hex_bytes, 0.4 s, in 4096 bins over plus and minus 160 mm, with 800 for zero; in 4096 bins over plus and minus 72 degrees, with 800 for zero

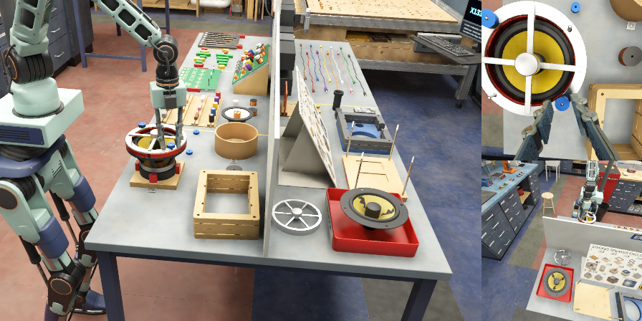R -182 659 1163, 0 100 0, 96 0 28, 34. Base. Camera 831, 2 53 85, 100 -4 0

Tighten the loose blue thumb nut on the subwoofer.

8037F58068007FE427C1A800800800
